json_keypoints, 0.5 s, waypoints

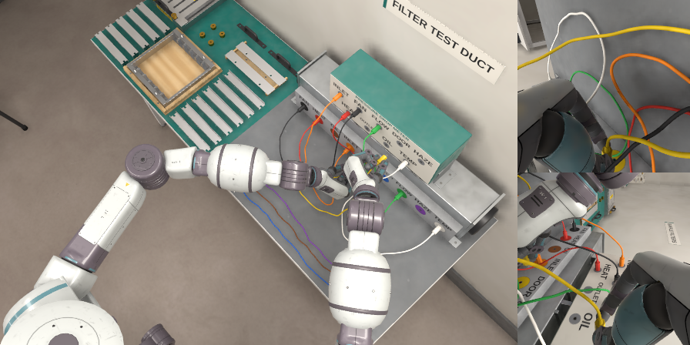R 1056 -94 277, 87 -3 -49, 4 100 0, 0, tips 20 43 153, 26 71 155, 8 56 79. L 1042 -5 79, 87 18 -45, 1 92 39, 0, tips 20 -43 153, 24 -71 155, 9 -56 78. Base. Camera 546 -370 1479, 18 37 -91, 75 -65 -12
{"right": {"points": [951.0, -90.0, 335.7, 1055.4, -103.6, 277.3, 1056.2, -83.6, 277.4], "thumb": [20.4, 43.4, 152.9], "index": [25.6, 71.4, 155.3], "middle": [8.5, 55.7, 78.6]}, "left": {"points": [937.7, -26.2, 133.1, 1042.6, 4.5, 82.6, 1042.4, -14.1, 74.8], "thumb": [19.6, -42.9, 153.1], "index": [24.1, -70.9, 155.3], "middle": [8.9, -56.1, 78.1]}, "base": [0.0, 0.0, 0.000]}

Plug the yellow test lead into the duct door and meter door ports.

{"right": {"points": [988.8, -94.2, 333.2, 1094.0, -104.6, 275.5, 1094.1, -84.6, 275.6], "thumb": [25.8, 64.5, 145.8], "index": [27.4, 50.3, 147.2], "middle": [8.4, 55.7, 78.5]}, "left": {"points": [973.3, -41.0, 106.7, 1078.3, -10.1, 56.4, 1078.1, -28.6, 48.7], "thumb": [24.0, -64.6, 146.1], "index": [28.1, -49.2, 147.3], "middle": [8.9, -55.3, 78.7]}, "base": [0.1, 0.0, 0.000]}
